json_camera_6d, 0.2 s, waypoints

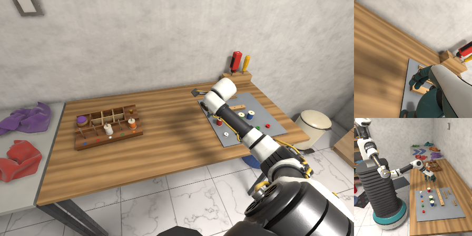R 153 -38 833, -2 71 70, 0 -70 71, 51, tips 15 14 124, 24 80 125, 7 80 125, -9 40 66, -22 39 60. Base. Head -37 43. Camera 1452, 2 -71 -70
{"arm": {"position": [0.153, -0.038, 0.833], "rotation": [-1.000, -0.010, -0.015, -0.004, -0.704, 0.710], "gripper": 0.051, "thumb": [0.015, 0.014, 0.124], "index": [0.024, 0.080, 0.125], "middle": [0.007, 0.080, 0.125], "ring": [-0.009, 0.040, 0.066], "little": [-0.022, 0.039, 0.060]}, "base": [0.000, 0.000, 0.000], "head": [-0.643, 0.743]}

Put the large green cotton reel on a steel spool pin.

{"arm": {"position": [0.207, -0.038, 0.843], "rotation": [-0.988, -0.119, 0.095, 0.151, -0.693, 0.705], "gripper": 0.051, "thumb": [0.015, 0.014, 0.124], "index": [0.024, 0.080, 0.125], "middle": [0.006, 0.080, 0.125], "ring": [-0.009, 0.040, 0.065], "little": [-0.021, 0.039, 0.060]}, "base": [0.000, 0.000, 0.000], "head": [-0.641, 0.743]}
